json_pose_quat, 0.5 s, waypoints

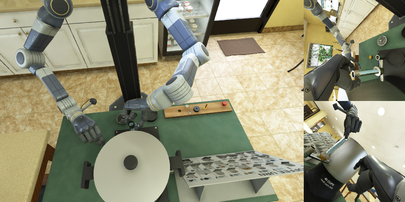R 568 -81 186, 68 41 -61, 39 50 77, 30, tips 15 15 124, 15 78 125, 7 44 74, -10 40 66, -21 39 59. L 541 58 275, 41 -39 -82, 69 72 1, 17, tips 15 -25 124, 15 -70 126, 6 -43 72, -10 -40 63, -22 -39 57. Base. Camera 830 113 807, -59 4 -81, 10 100 -2
{"right": {"position": [0.568, -0.081, 0.186], "rotation": [0.258, 0.350, 0.826, 0.358], "gripper": 0.030, "thumb": [0.015, 0.015, 0.124], "index": [0.015, 0.078, 0.125], "middle": [0.007, 0.044, 0.074], "ring": [-0.010, 0.040, 0.066], "little": [-0.021, 0.039, 0.059]}, "left": {"position": [0.541, 0.058, 0.275], "rotation": [0.276, 0.356, 0.886, -0.107], "gripper": 0.017, "thumb": [0.015, -0.025, 0.124], "index": [0.015, -0.070, 0.126], "middle": [0.006, -0.043, 0.072], "ring": [-0.010, -0.040, 0.063], "little": [-0.022, -0.039, 0.057]}, "base": [0.000, 0.000, 0.000]}

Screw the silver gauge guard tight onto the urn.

{"right": {"thumb": [0.015, 0.016, 0.124], "index": [0.015, 0.077, 0.125], "little": [-0.021, 0.039, 0.058]}, "left": {"position": [0.540, 0.055, 0.276], "rotation": [0.297, -0.106, 0.948, 0.037], "index": [0.015, -0.069, 0.126], "middle": [0.006, -0.043, 0.074], "ring": [-0.010, -0.040, 0.065], "little": [-0.021, -0.039, 0.059]}}
